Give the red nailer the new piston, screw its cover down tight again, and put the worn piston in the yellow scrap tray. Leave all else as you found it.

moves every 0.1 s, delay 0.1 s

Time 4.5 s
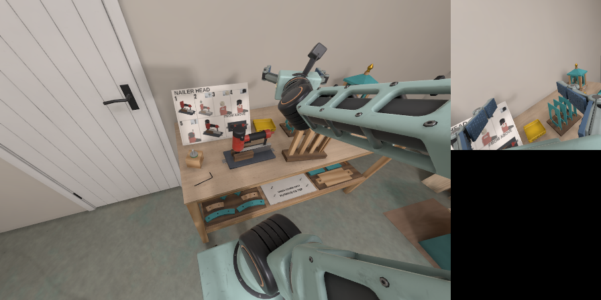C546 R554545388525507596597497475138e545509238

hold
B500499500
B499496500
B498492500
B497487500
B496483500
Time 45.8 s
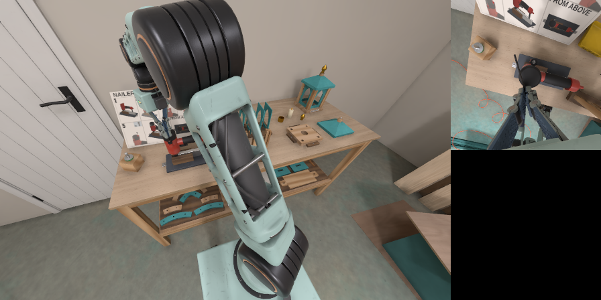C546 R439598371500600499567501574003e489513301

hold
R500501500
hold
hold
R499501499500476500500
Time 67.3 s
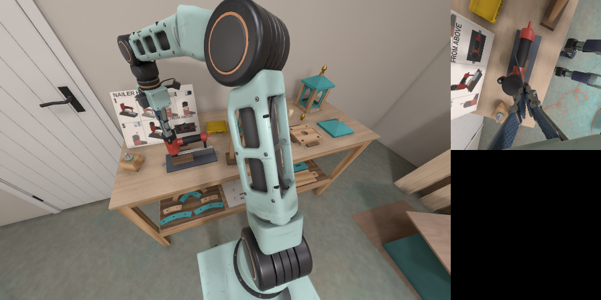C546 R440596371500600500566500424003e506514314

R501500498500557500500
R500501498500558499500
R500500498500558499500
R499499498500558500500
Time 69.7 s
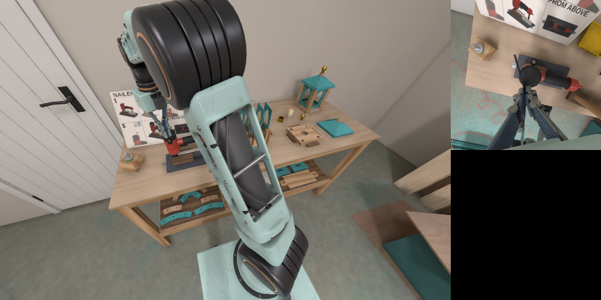C546 R439598371500600500568500573003e490513300

R500501500
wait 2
R499501500500477500500
R499501499500454500500
R499501499500447500500
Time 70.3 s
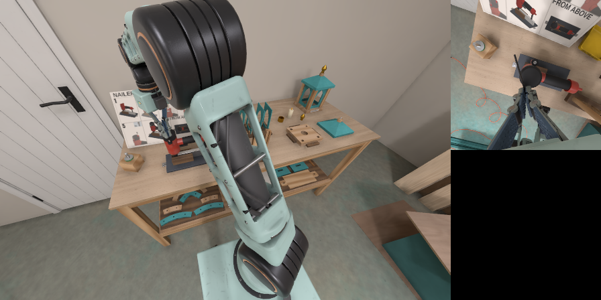C546 R439598371500600500557500582003e490513301

R500501499500446500500
R500501499499447500500
R500501499499446500500
R501501499500446500500
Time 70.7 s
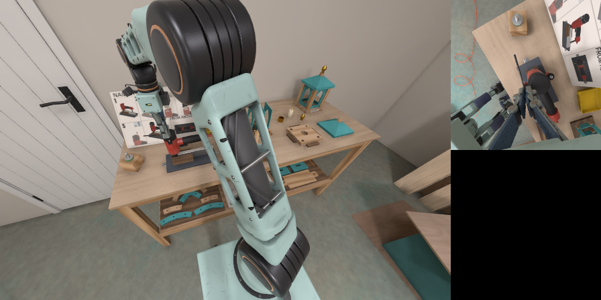C546 R439598370500600500480500598003e492512302

R501501499500447500500
R501501499500447500500
R502501499499447500500e510500507
R502501500499447500500
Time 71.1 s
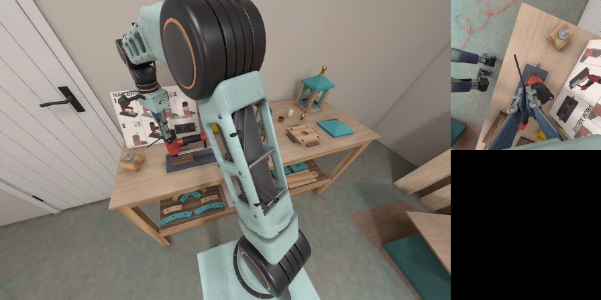C546 R439598370500600500415500552003e495512304

R502501500499446500500
R502501500500446500500
R502501500500446500500
R501501501500447500500
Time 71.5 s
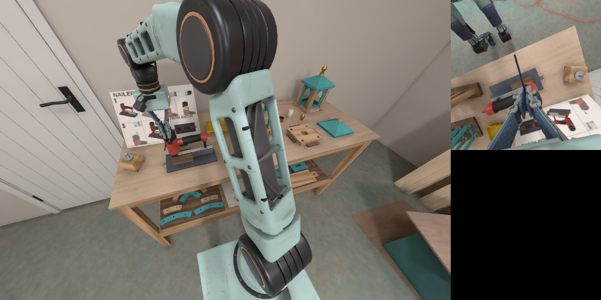C546 R440598370500600500404500473003e499512306

R501501501500446499500
R501501501500447499500
R501501501500447500500
R501501502499447500500
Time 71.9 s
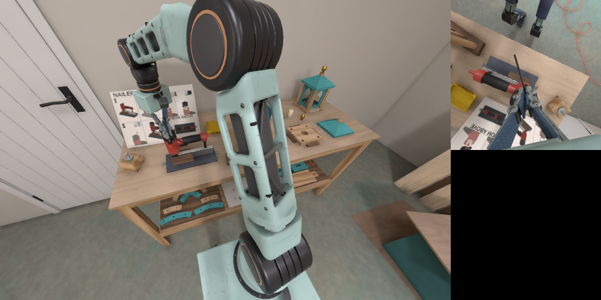C546 R441598370500600500454500411003e502512309

R500501502500447500500
R500501501500447500500
R500501501500447500500
R499501501500447500500
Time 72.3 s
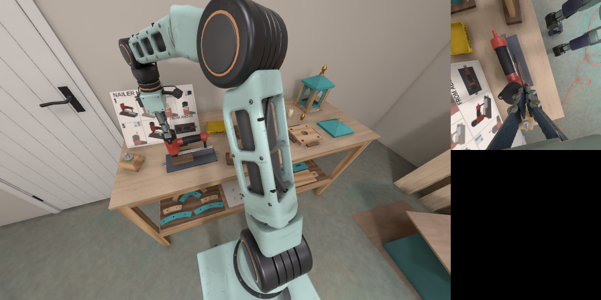C546 R441598371500600500523500403003e504513312

R499501501500447500500
R499501501500446500500
R499500501500450500500
R499499501500468500500
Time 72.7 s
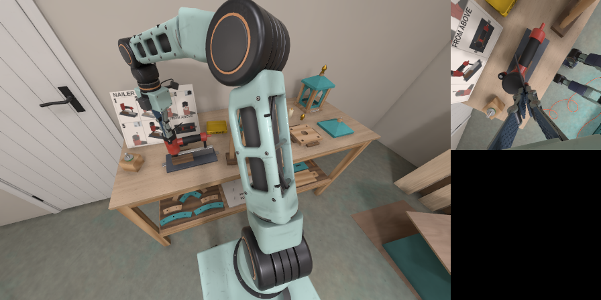C546 R440598371500600500591500458003e507515315

R499497500
R500497500
R500498500
hold
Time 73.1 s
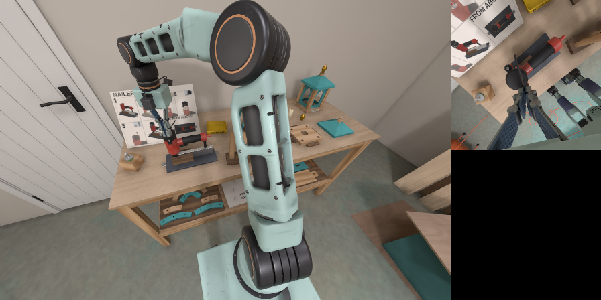C546 R440597371500600500599500485003e508515317

hold
R500491500
R500484500500503500500
R500485500500522500500
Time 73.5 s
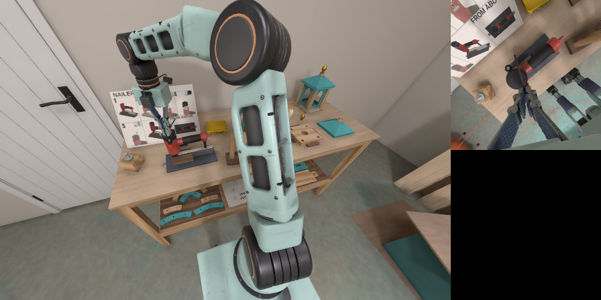C546 R440594371500600500599500484003e508515316

R500491501500542500500
R498493502500552500500
R498494503500553500500
R498496505500552500500
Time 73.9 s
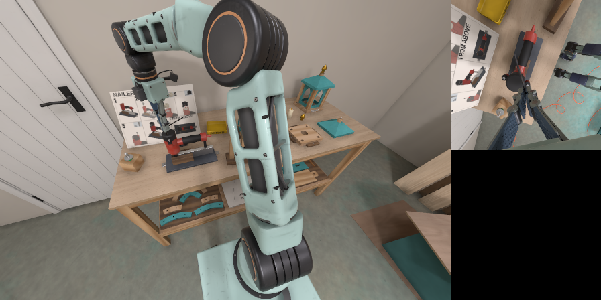C546 R440590372500600500571500429003e505514314

R499497506500553500500
R499498507500554500500
R498499507500554500500
R497500507500554500500
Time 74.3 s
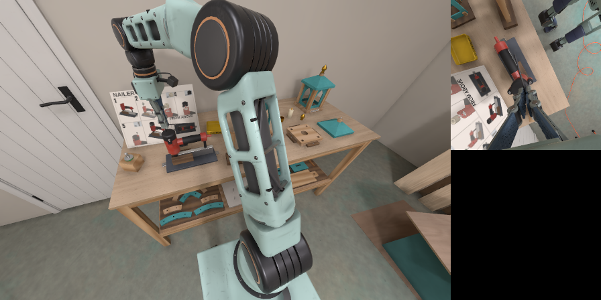C546 R439588374500600500508500400003e502514313

R497500507500554500500
R498500506500553500500
R498500506500553500500
R498501507500552500500
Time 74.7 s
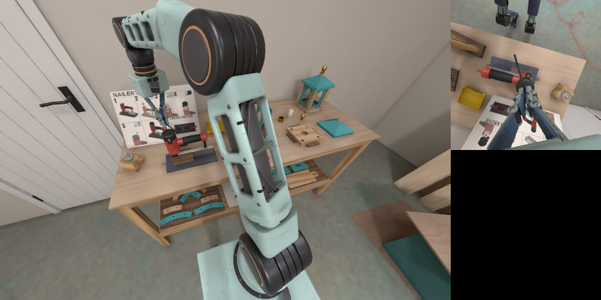C546 R438588378500600500425500434003e497516313

R498501507500552500500
R498500507500554500500e493504503
R497500507500553500500
R498501507500553500500
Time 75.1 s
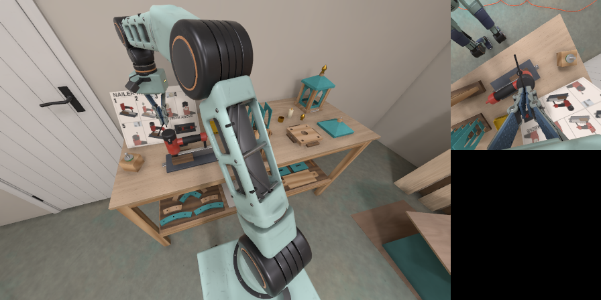C546 R437589381500600499400500508003e493517313

R498500507501554500500
R498500506501553500500
R498500506500554500500
R498500507500553500500
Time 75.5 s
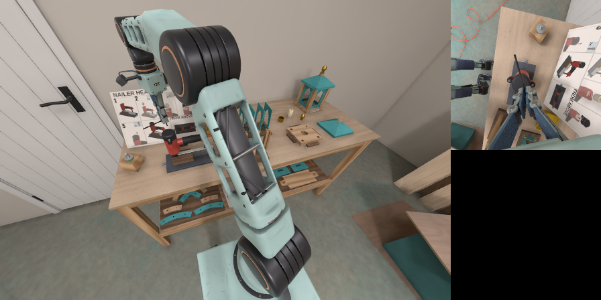C546 R436589384500600500438500578003e489519313

R498500507500553500500
R497501506500553500500
R498500507500550500500
R499500504500530500500
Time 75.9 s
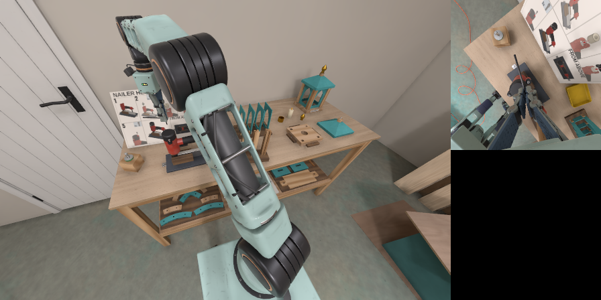C546 R435589386500600500514500599003e485522314

hold
hold
R500500500501500500500
hold
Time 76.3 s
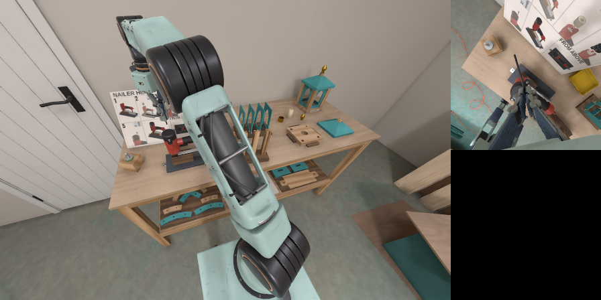C546 R435589387500600500531500595003e483523314

hold
hold
R500507502499500500500
R498515504
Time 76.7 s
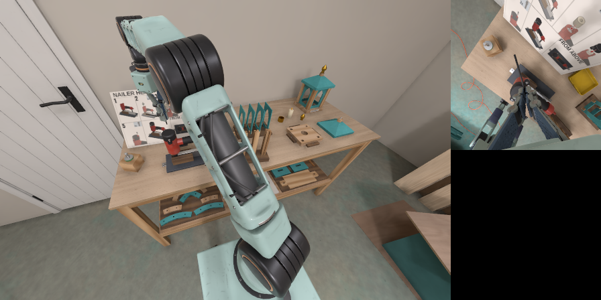C546 R435589387500600500531500595003e484523314

R497518506
R498516505
R499510502
hold
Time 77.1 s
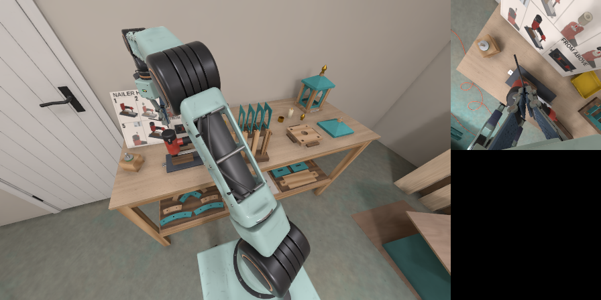C546 R434596389500600499531501595003e482525316

hold
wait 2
R500501500
hold
R500502501
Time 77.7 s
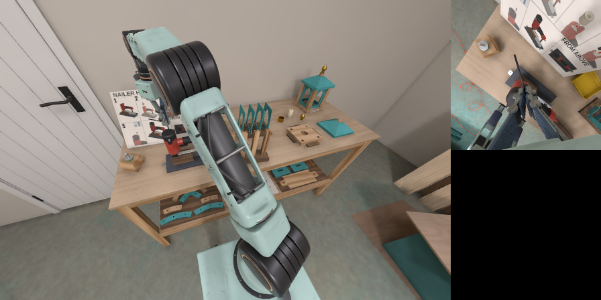C546 R434597389500600500531500595003e482525316

R500502501
R500502500
R499502499
R499502500
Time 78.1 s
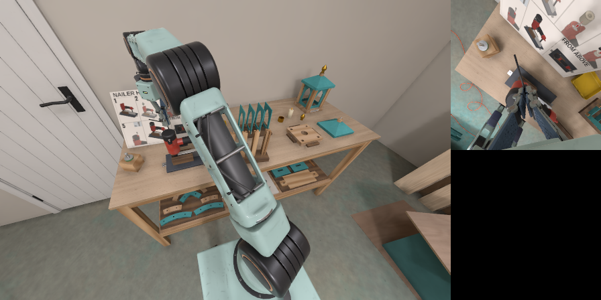C546 R434598389500600499531501595003e482525316

R500502500
R500500500
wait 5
R500501500500499500500
R499502499500498500500
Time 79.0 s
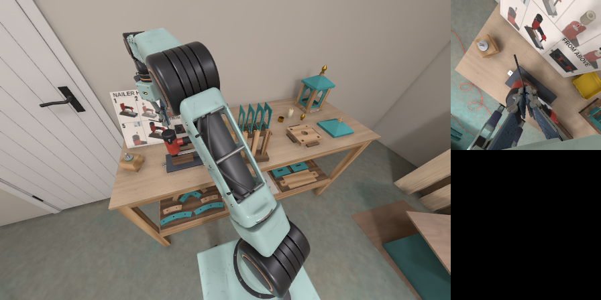C546 R434598389500600499531501595003e482525316

R498502499500498500500
R498502498500498500500
R499502497500497500500
R501502497500497500500
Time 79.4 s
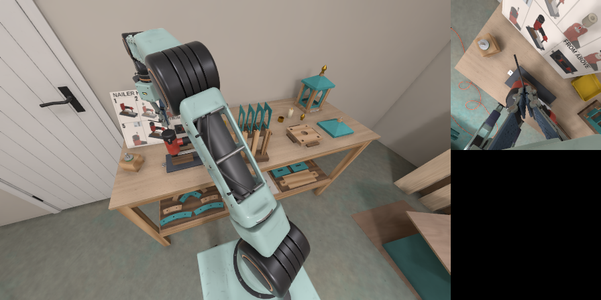C546 R433598389500600500527500596003e482525316

R501502499500497500500
R502501500
R501501502499498499500
R500501502499497499500
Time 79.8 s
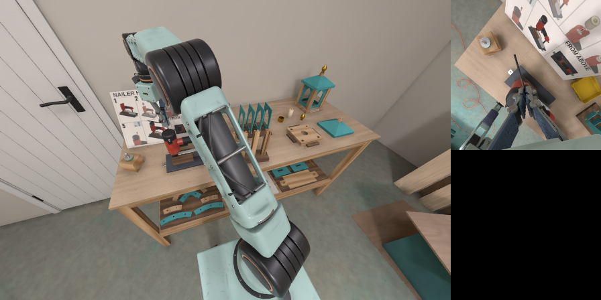C546 R434598389500600500524500597003e483524315

R499502501500497500500
R498501500501498500500
R498501499500498500500
R499500498500497500500
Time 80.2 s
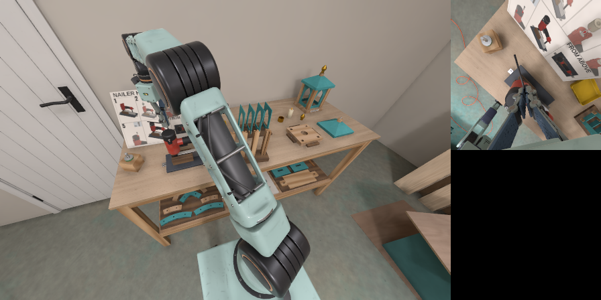C546 R433598389500600500520500598003e482525316

R501500498500497501500
R502500499500498500500
R501501500499498500500
R500502500499497500500
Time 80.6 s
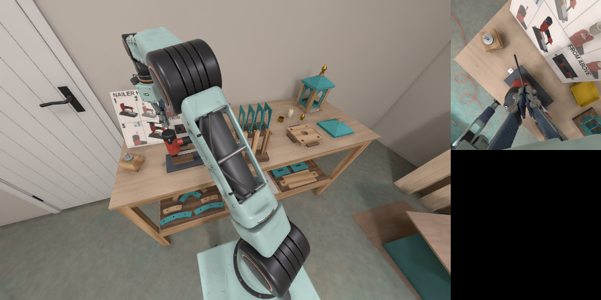C546 R433598388500600500516500599003e483524315

hold
hold
hold
R500501499500476500500
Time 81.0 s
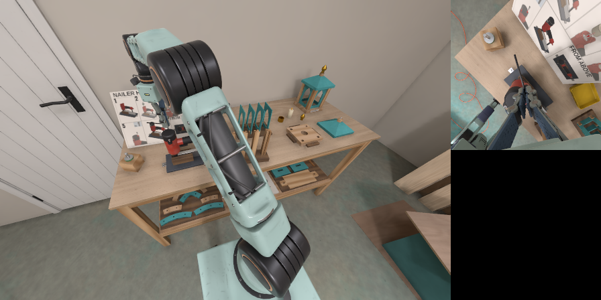C546 R433599389500600500514500599003e483525316

R500501499500452500500
R501501499500444500500
R501501499499442500500
R501501499499442500500
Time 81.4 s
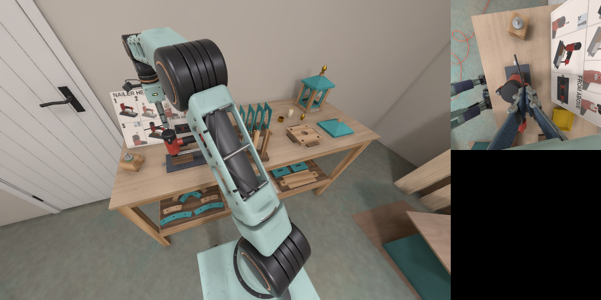C546 R434599388500600500448500585003e485524317

R502501499500443500500
R502501499500443500500
R502501500499442500500
R502501500499443500500
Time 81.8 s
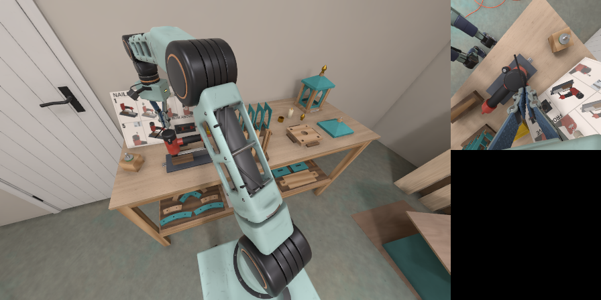C546 R434599388500600500403500524003e489523319

R502501500500444500500
R502501500500442500500
R502501501500443499500
R501501501500443499500
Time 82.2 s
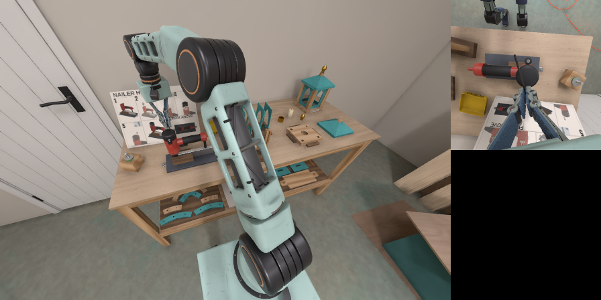C546 R435599388500600500426500433003e492523321

R501501502499443500500
R501501502499444500500
R501501502500443500500
R500501501500442500500
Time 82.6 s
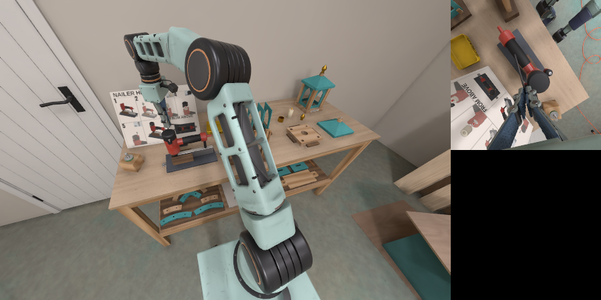C546 R435599389500600500504500400003e495525325

R500501501500443500500
R499501501500442500500e508507511
R499501501500443500500
R499501501499443500500
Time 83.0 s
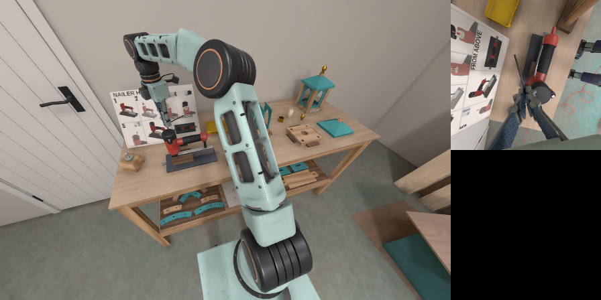C546 R435598389500600500572500431003e498527328

R499501501499443500500
R499501500500442500500
R498501500500442500500
R498501499500442500500
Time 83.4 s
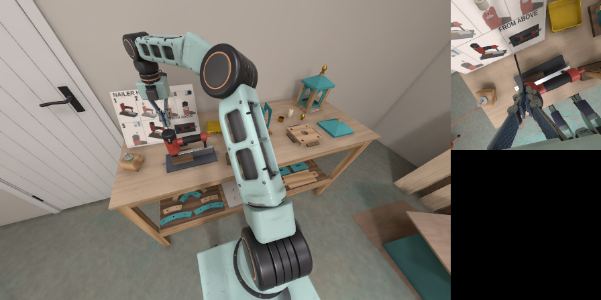C546 R434598389500600500598500521003e500530332

R499500499499446500500e507508510
R499498499499468500500
R500496500499489500500
R500495500
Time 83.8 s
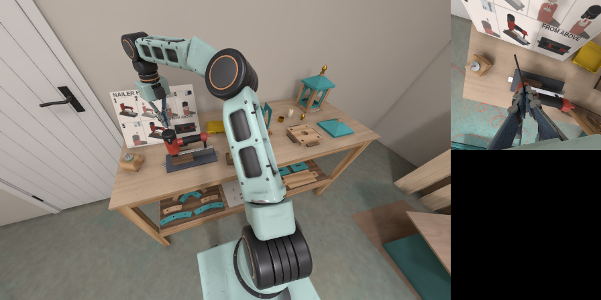C546 R434598389501600499567500575003e502533335

R500496500501504500500
R500498500501523500500
R501500500500544500500e498497497
R501500501500553500500
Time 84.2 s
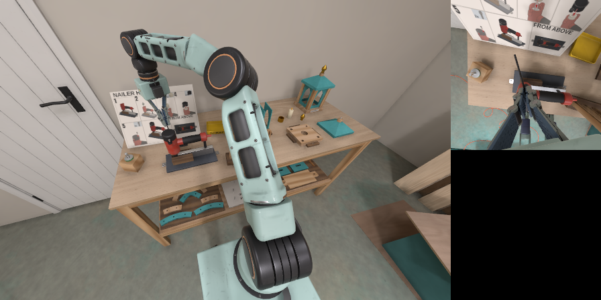C546 R434597389501600500577500564003e502532335

R502500501500555500500
R502500500500556500500
R502500500500555500500
R501500500500555500500
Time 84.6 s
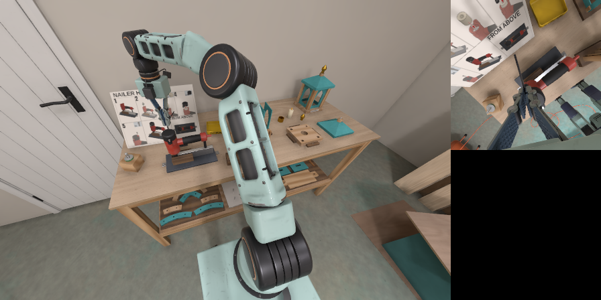C546 R435597389500600499597500477003e500530332

R501500499501556500500
R502500498501555499500
R501500499500556500500
R500500499500555500500
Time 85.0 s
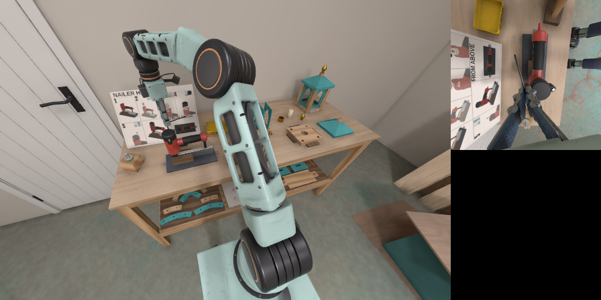C546 R435597389500600500546500411003e498527328

R500500498500554500500
R500500498500555500500
R500500499500555500500
R499500499500555500500
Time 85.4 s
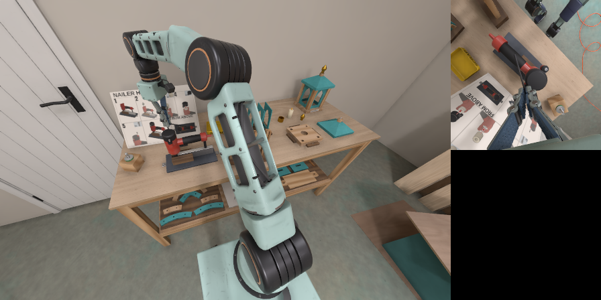C546 R435597388500600500475500403003e495525325

R499500498500556500500e495499495
R499500499500556500500
R499500500500555500500
R498500500500556500500
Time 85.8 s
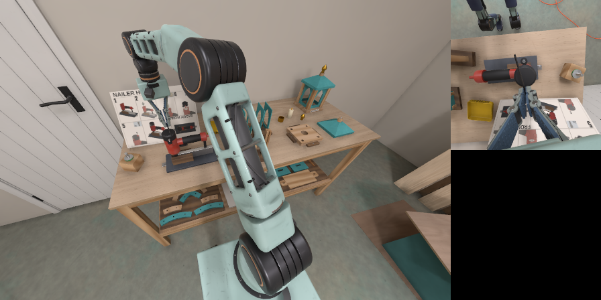C546 R435597388500600500407500464003e493524322

R498500500500555500500
R499500500500555500500
R499500500500556500500
R499501501500555500500
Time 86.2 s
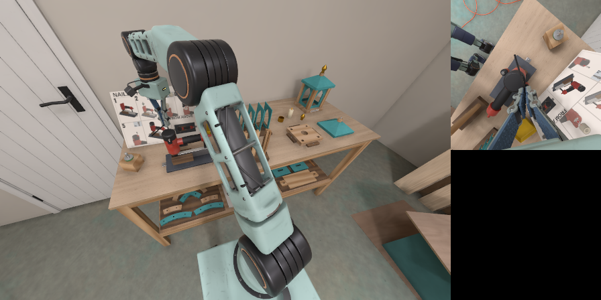C546 R434597388500600500412500547003e489524319

R498501501500555500500
R499500501500556500500
R500500502500556499500
R500500502500555499500
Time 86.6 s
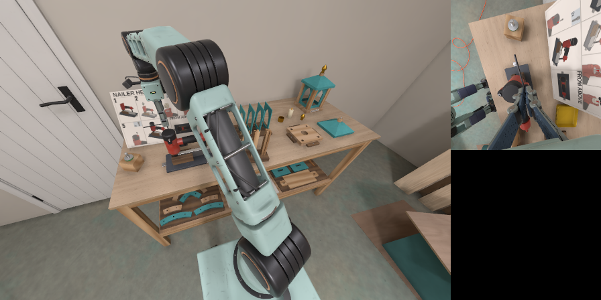C546 R434597388500600500477500597003e485524317

R500500502501554500500
R500500501501554500500
R501500501500552500500
R501500501500532500500
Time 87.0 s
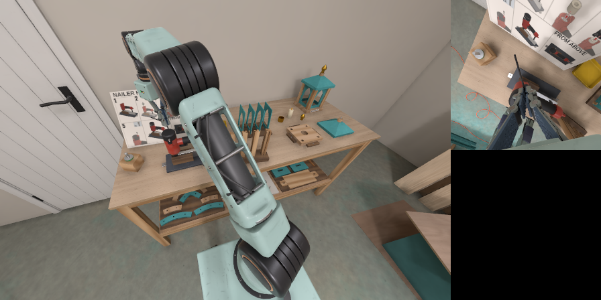C546 R434597389500600500556500583003e482525315

R500500501500511500500
R500500500
hold
hold
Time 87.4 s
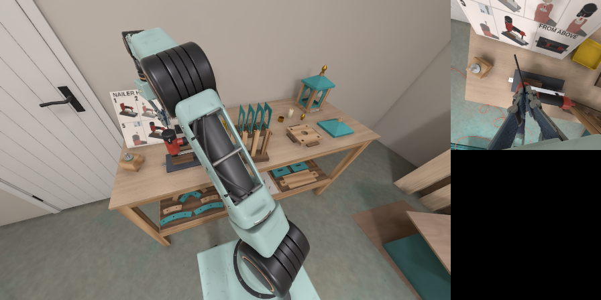C546 R434597389500600500570500571003e480525315

R500501501
R500503502
R499503501
R499502499
R499502498
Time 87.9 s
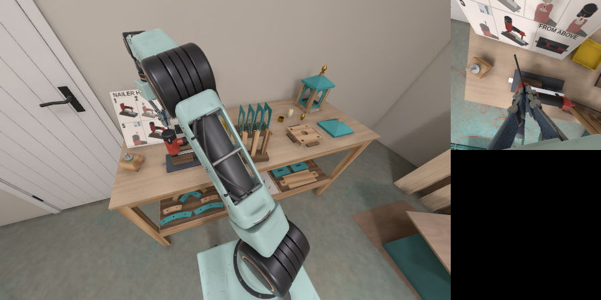C546 R434598390500600500570500571003e480526315

R501502498
hold
R502501500
R502501502
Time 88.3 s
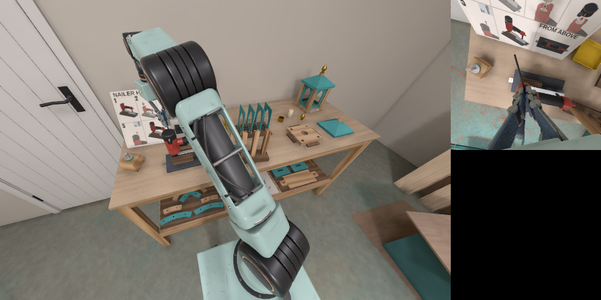C546 R434598389500600500570500571003e481525315

R501501502
R500502501
R500503500
hold
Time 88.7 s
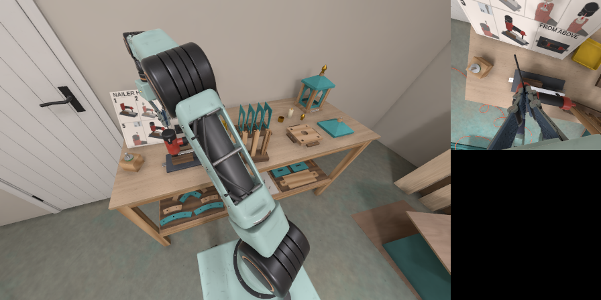C546 R434598389500600499570500571003e480526315

hold
hold
R500501500500476500500
R499501499500451500500e509497505
R500501498500443500500
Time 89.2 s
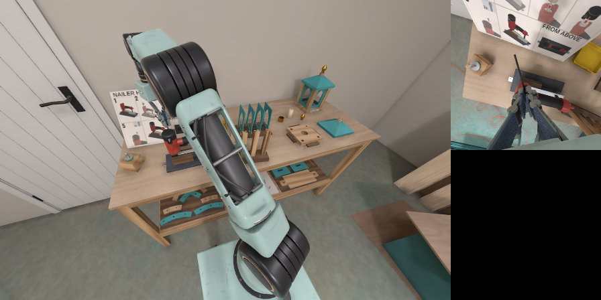C546 R434598389500600500559500581003e481525315

R500501498500443500500
R500501498499443500500
R501501498499442500500
R501501498499442500500
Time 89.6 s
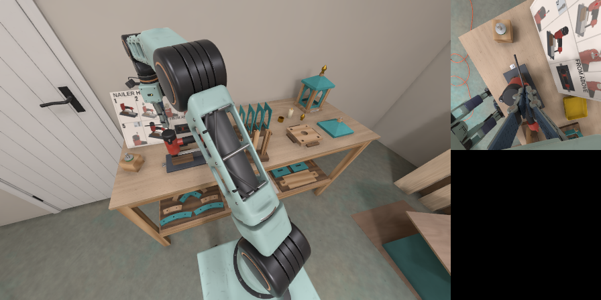C546 R433599388500600500476500597003e485524317

R501501498500442500500
R502501499499441500500
R502501499499443500500
R502501499499442500500
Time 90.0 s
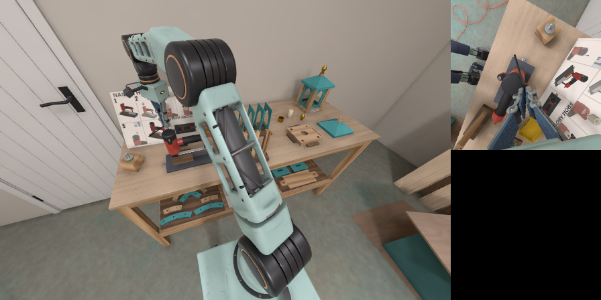C546 R434599388500600500410500544003e489523319

R502501500500442499500
R502501500500442499500
R502501500499441500500
R502501501499443500500
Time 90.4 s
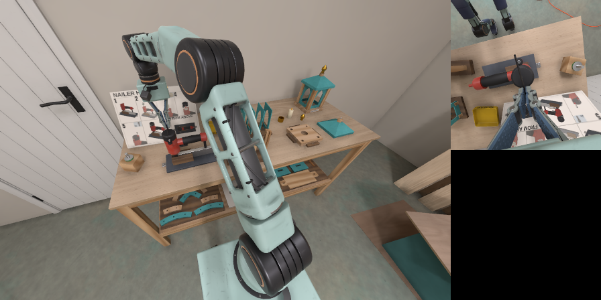C546 R435598388500600501410501457003e492524321

R501501501500442500500e509504510
R501501501500442499500
R501501501499443500500
R500501501499442500500
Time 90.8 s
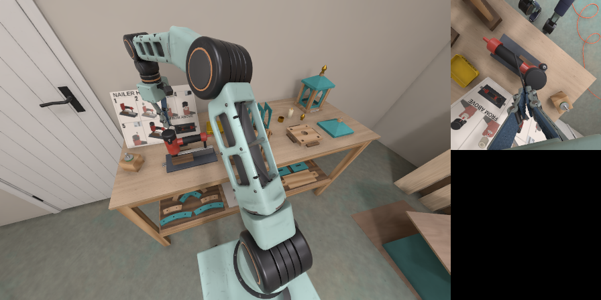C546 R435598388500600500475500403003e496525325

R500501501500441500500
R499501501500442500500
R499501501500442500500
R499501501500443500500
